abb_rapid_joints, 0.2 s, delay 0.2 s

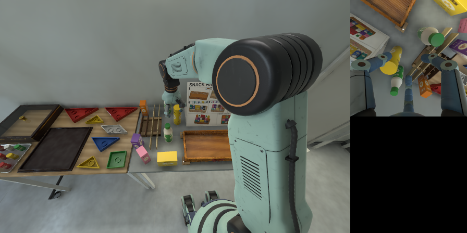R joints -18 23 90 -4 59 -66, 487 156 996, 0 -1 -100, 7 100 -1, 68, tips 0 -49 146, 33 19 147, -33 19 147. Torso joints 248. Base. Camera 49 199 1490, 62 -9 -78, -14 -99 0
MoveAbsJ [-17.9,22.5,89.6,-3.7,59.5,-66.4], vmax, fine, tool0;
g_MoveTo 68.3;
Set_thumb [0.0,-49.0,146.5];
Set_index [33.5,19.4,146.7];
Set_middle [-33.5,19.5,146.7];
Set_torso [247.9];
Set_base [0.0,0.0,0.0];

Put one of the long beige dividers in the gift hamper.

MoveAbsJ [-23.8,32.9,80.6,-4.5,57.9,-59.0], vmax, fine, tool0;
g_MoveTo 33.1;
Set_thumb [0.0,-29.8,146.5];
Set_index [16.6,9.9,146.7];
Set_middle [-16.6,10.0,146.7];
Set_base [-0.2,-0.1,0.0];
